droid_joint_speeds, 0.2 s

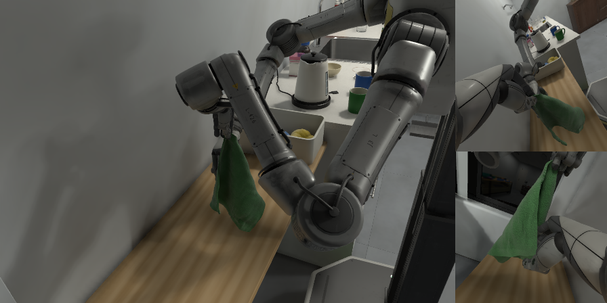R joints 73 15 -107 79 8 12 81, 479 247 183, -26 37 -89, 13 93 34, 31, tips 15 27 134, 25 74 135, 6 74 135, -11 74 131. L joints 14 58 6 129 102 -87 -31, 465 301 368, 2 -14 -99, -18 97 -14, 0, tips 19 -51 132, 20 -62 136, 5 -57 134, -12 -54 132. Torso joints 918. Camera 139 1014 818, 35 -77 -54, -92 -38 -6

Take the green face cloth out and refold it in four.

[0.04, -0.01, -0.02, 0.02, 0.00, -0.04, 0.02, 0.76, -0.001, 0.021, 0.000, 0.000, -0.013, -0.001, 0.000, -0.005, 0.000, 0.000, -0.023, 0.001, 0.00, 0.00, 0.00, 0.00, 0.00, 0.00, 0.00, 1.00, 0.000, 0.000, 0.000, 0.000, 0.000, 0.000, 0.000, 0.000, 0.000, 0.000, 0.000, 0.000, 0.000]
